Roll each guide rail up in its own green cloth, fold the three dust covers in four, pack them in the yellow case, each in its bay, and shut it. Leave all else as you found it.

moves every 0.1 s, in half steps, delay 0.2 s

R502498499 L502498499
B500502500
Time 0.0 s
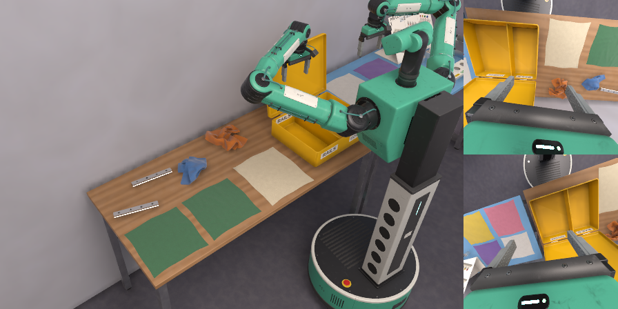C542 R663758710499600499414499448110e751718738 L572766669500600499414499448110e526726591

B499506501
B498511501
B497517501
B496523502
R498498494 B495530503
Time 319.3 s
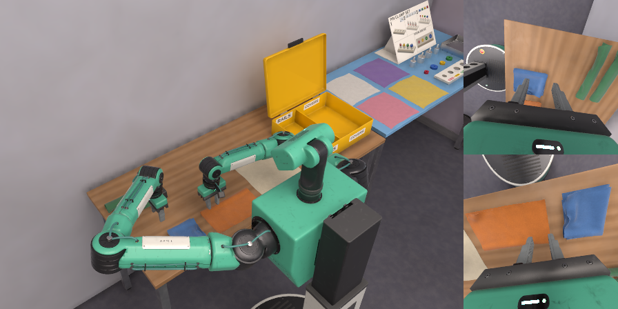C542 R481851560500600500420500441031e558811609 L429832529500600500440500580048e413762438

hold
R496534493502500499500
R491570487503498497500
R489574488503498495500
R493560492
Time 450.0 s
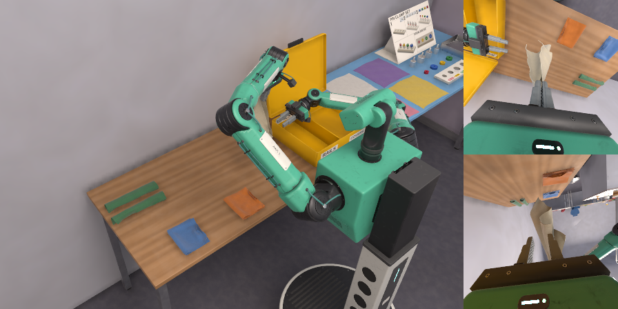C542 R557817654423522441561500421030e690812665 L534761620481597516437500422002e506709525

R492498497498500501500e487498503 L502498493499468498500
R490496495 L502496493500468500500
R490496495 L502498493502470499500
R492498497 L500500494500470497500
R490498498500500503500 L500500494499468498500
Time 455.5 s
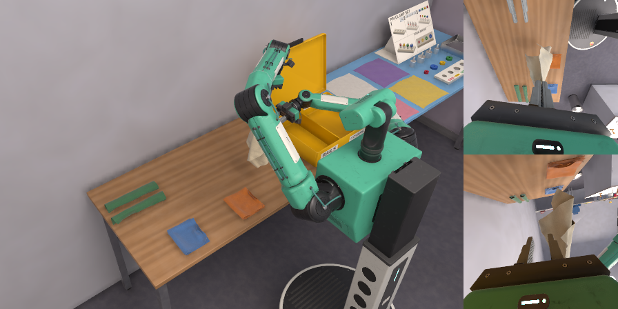C542 R547814649423523441561502421030e681812667 L535761618481598492535500406002e519703533

R509478474512498492500e504460510 L493498504500526500500
R509478474512498492500 L493498504500526500500
R509478474512500492500 L494498502500526500500
R509478474512500492500 L494498502500526500500
R510478472509498492500 L495498504500526500500e489508502
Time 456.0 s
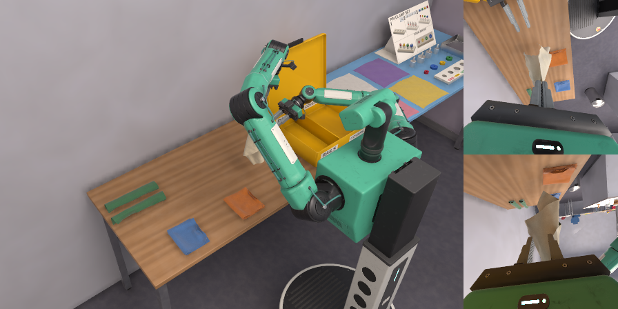C542 R549809643425534443561505421030e683801669 L533761620479598497513499401002e515706533

R510478472509498492500 L494500505500526500500
R509478474512498492500 L494498505501526502500
R507480475512498492500 L494498502503526500500
R505488485 L497498500502516499500
R502494493
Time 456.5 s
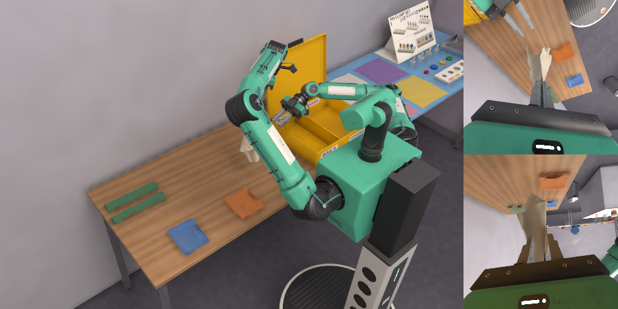C542 R552804637428544446563508423030e683792670 L532761622479598503488500401002e512708532

hold
hold
hold
hold
hold
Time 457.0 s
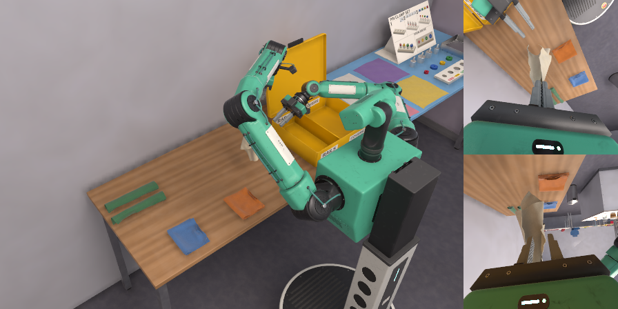C542 R552803636429545446563508423030e683792670 L532761622480598503486500401002e511708533

hold
hold
hold
hold
hold
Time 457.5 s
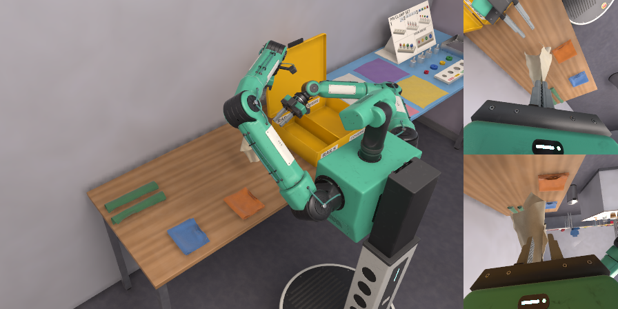C542 R552803636429545446563508423030e683792670 L532761622480598503486500401002e511708533

hold
hold
hold
hold
hold
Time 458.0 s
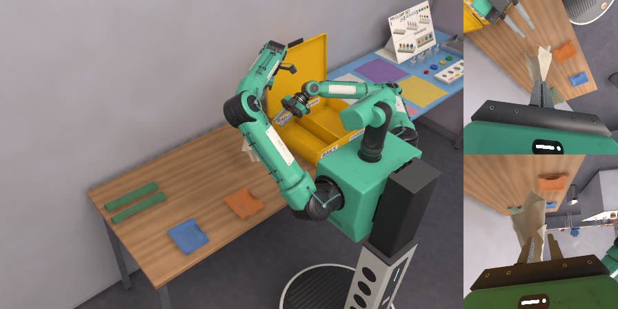C542 R552803636429545446563508423030e683792670 L532761622480598503486500401002e511708533

hold
hold
hold
hold
hold
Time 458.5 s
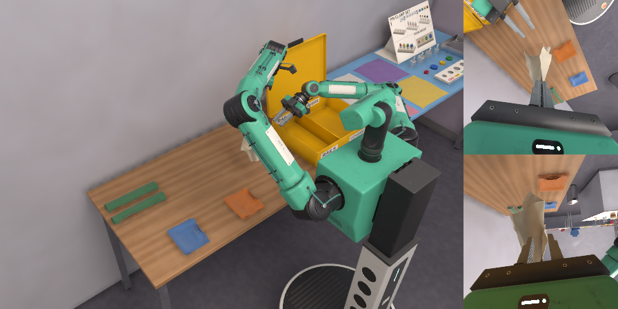C542 R552803636429545446563508423030e683792670 L532761622480598503486500401002e511708533

hold
hold
hold
hold
hold
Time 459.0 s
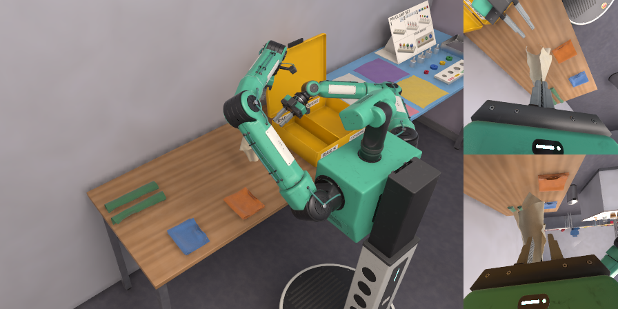C542 R552803636429545446563508423030e683792670 L532761622480598503486500401002e511708533

hold
hold
hold
hold
hold
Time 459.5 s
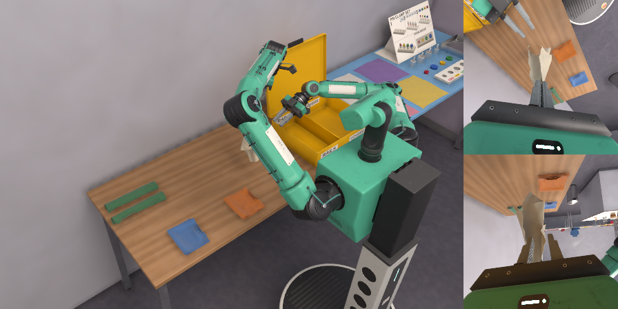C542 R552803636429545446563508423030e683792670 L532761622480598503486500401002e511708533

hold
hold
hold
hold
hold
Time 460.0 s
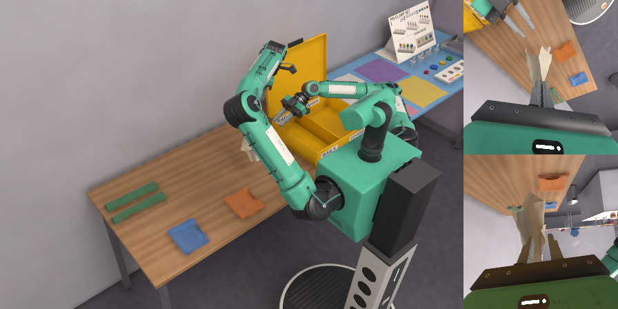C542 R552803636429545446563508423030e683792670 L532761622480598503486500401002e511708533

hold
hold
hold
hold
hold
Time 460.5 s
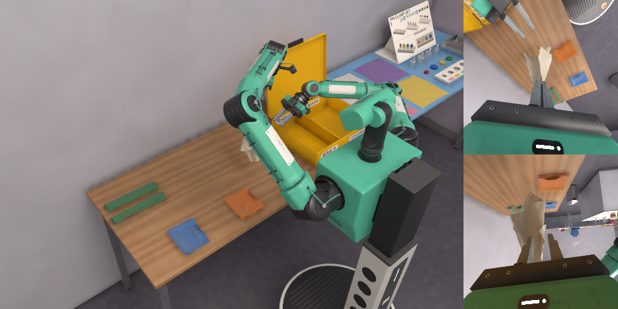C542 R552803636429545446563508423030e683792670 L532761622480598503486500401002e511708533

hold
hold
hold
hold
hold
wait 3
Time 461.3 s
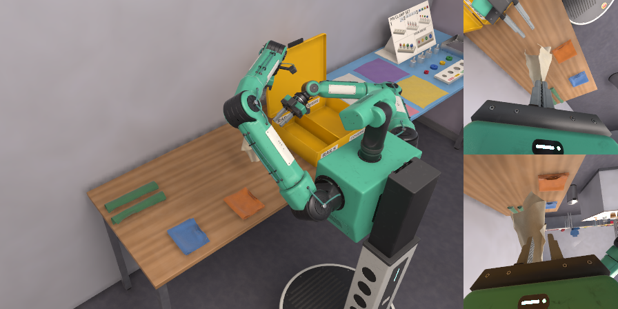C542 R552803636429545446563508423030e683792670 L532761622480598503486500401002e511708533

hold
hold
hold
hold
hold
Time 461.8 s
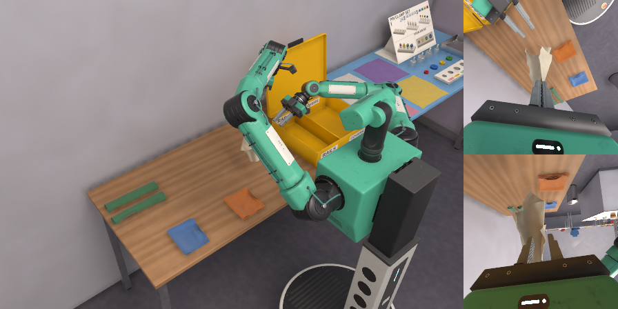C542 R552803636429545446563508423030e683792670 L532761622480598503486500401002e511708533

hold
hold
R498500494
R487500485
R476502476
R469502471502500499500e464494505
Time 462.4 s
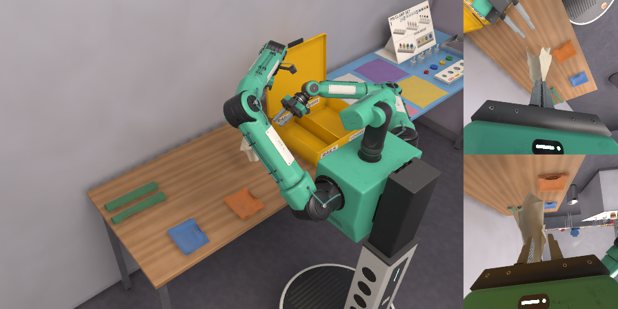C542 R552803636429545446563508423030e682792671 L532761622480598503486500401002e511708533

R469502471e464490505
R475504474
R479508479
R480510480
R480510480
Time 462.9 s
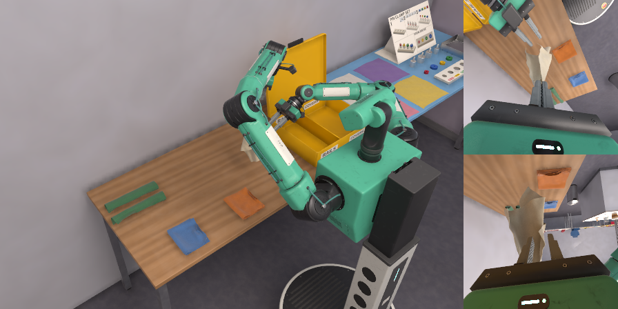C542 R544805629429546447563508423030e673791672 L531761622480598503486500401002e511708533

R480510480
R481508482
R488504486
hold
R502498499
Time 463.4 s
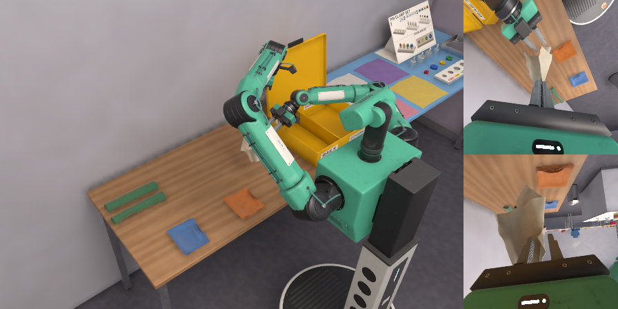C542 R538808625429546446563508423030e668792672 L532761622480598503486500401002e511708533

R502498499500500500484
hold
hold
hold
R500498497500500500486
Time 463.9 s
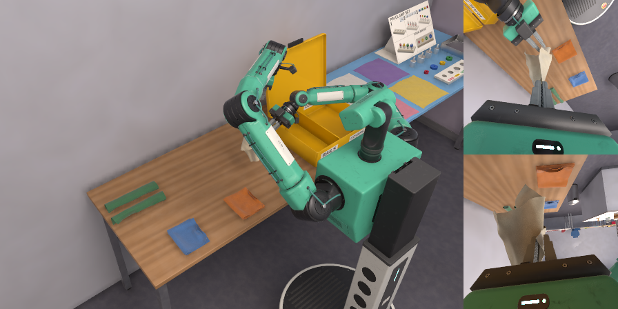C542 R538808625429546447563508423014e668792672 L532761622480598503486500401002e511708533

hold
hold
hold
hold
hold
hold
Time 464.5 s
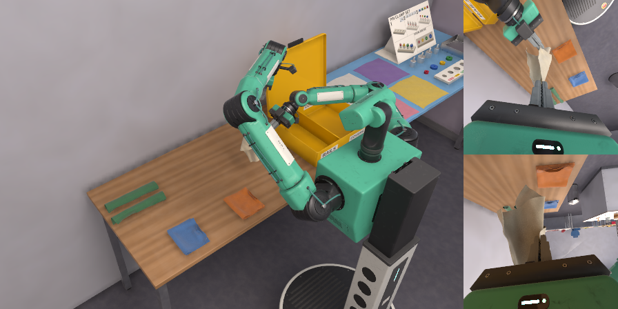C542 R538808625429546446563508423002e668792672 L532761622480598503486500401002e511708533

hold
hold
hold
hold
hold
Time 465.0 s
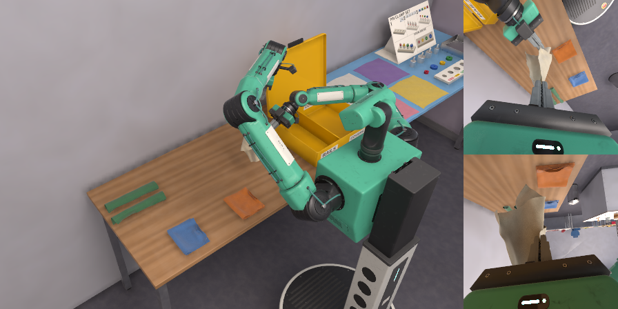C542 R538808625429546446563508423002e668792672 L532761622480598503486500401002e511708533

hold
R506498500503502497500 L499500496500514500500
R510498505505502493500 L496502493499526498500e488508495
R511498504505500490500e498476501 L495502491499528498500
R511496504506500492500 L496500493499528498500
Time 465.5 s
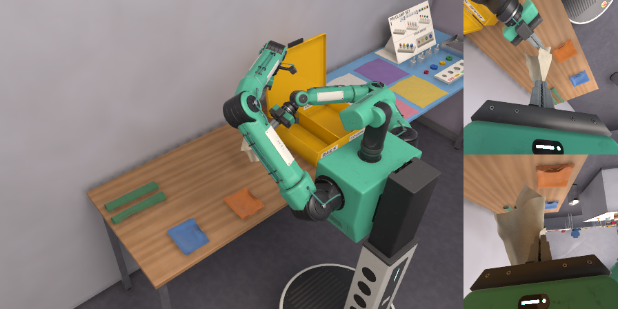C542 R539808626430548448563508422002e668790672 L531761622481598504477500403002e510709532

R511496506506500492500 L498502491499530498500
R511498506506500492500 L498506491499530498500
R511496504506500492500 L498506491499528498500
R511496504506502492500 L496504490499530498500
R511496504506502492500 L496504490499530498500
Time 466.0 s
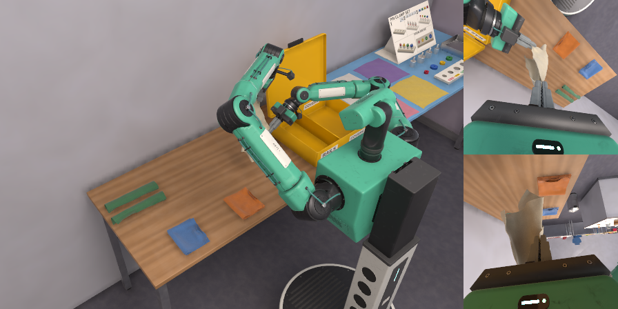C542 R542807628433556450563507423002e669784672 L530763620484598508453499412002e505712529

R512494505503500492500 L498506491500528497500
R512494505503500492500 L499508490497528497500
R512496505506500492500 L499506490497530497500e486514493
R514496504506500492500 L499506490499530498500
R514494504506500492500 L498506489499528498500
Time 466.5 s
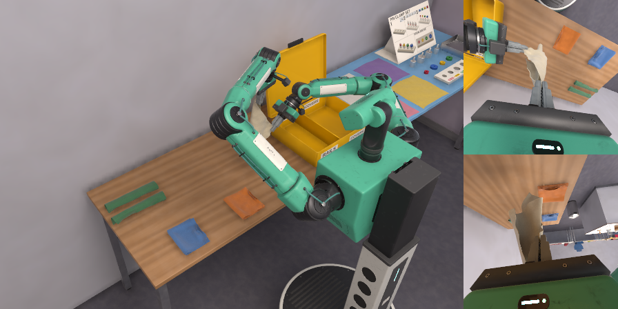C542 R545807629438563454563505423002e670780672 L529765619489599510430499428002e499717527

R512494505508500491500 L498508489499528498500
R512494505506502489500 L496508490499528498500
R515494505506502489500e502474499 L497510487497530500500
R517494504506500489500 L497510487497530500500
R517492504508500488500 L499510487497530500500
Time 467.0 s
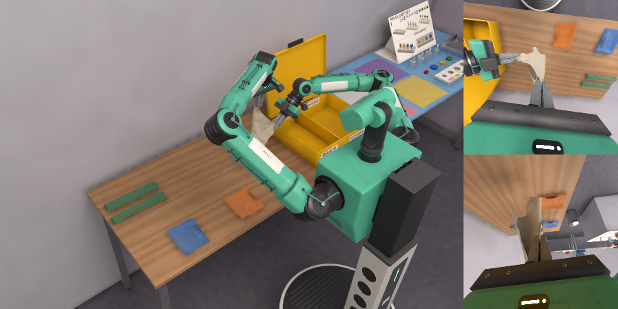C542 R549806631443571458563504422002e671774672 L529767616493599511413500450002e494721525

R517492504508502488500 L498512486497528500500
R517492504508502491500 L498514486497528500500e488514495
R517492501508500491500 L498512486497528500500
R518492500508500488500 L501514486497530500500
R518492500508502488500 L501516486497530500500
